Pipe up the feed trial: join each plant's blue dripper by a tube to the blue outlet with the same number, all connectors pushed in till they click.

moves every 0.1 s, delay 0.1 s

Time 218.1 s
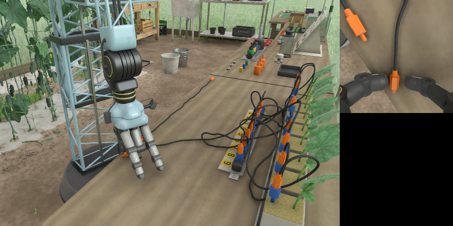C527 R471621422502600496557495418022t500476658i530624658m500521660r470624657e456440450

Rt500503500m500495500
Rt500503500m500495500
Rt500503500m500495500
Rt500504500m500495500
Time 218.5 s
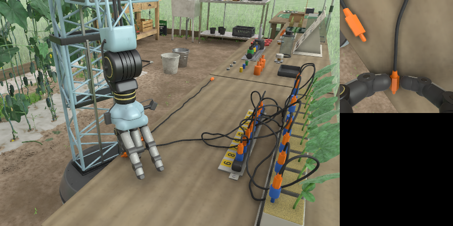C527 R471622422502600496557495418012t500480658i530624658m500515660r470624657e456441450

Rt500504500m500495500
Rt500505500m500495500
Rt500502498m500495497r500499501
Ri500499501r500497503
R500500500t500502497i500498502m500495496r500495504
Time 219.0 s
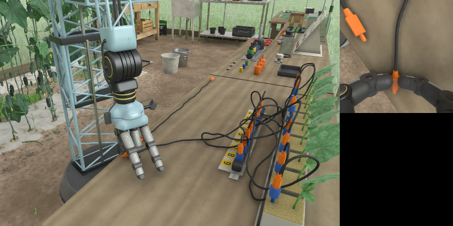C527 R471621422502600496557495418006t500482659i530624658m500512661r470624657e456441450

R500498500i500497502r500494505
R500496501t500505498i500497502m500493496r500495504
R500493501i500498502m500492496r500496503
R500489500t500506498i500495504m500491496r500496503
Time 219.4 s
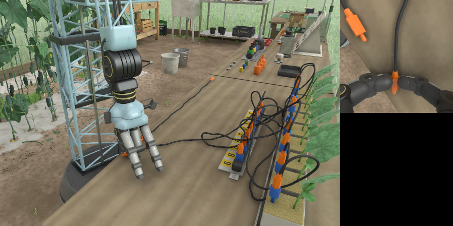C527 R471621422502600496557495418006t500482657i530620661m500512660r470618662e456440450

R500484500
R500478500t500506497i500497502m500489494r500497502
R500470500t500507497i500497502m500488493
R500459500i500497502m500487492r500498502
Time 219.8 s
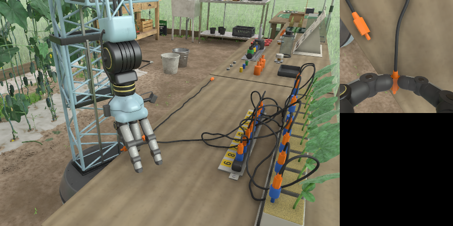C527 R471614422502600496557495418006t500482658i530616664m500512661r470615665e455434452

R501448499500500499500t500508496i500497502m500486492r500498501
R505439501499501498500
R512437502498504497500t500509496i500497502m500485491r500498501
R528444504496509492500
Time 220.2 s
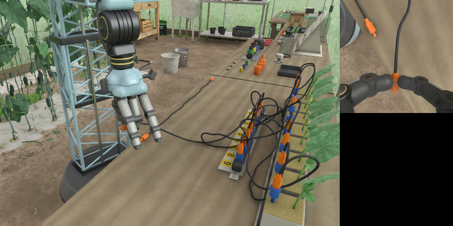C527 R472594422504600495556493417005t500483658i530613666m500512661r470611667e449417460

R543457506493514487500t500510495i500497502m500483490r500498501
R554476508490518484500
R560490509489520482500t500510494i500498501m500482488r500498502
R564498509490520480500
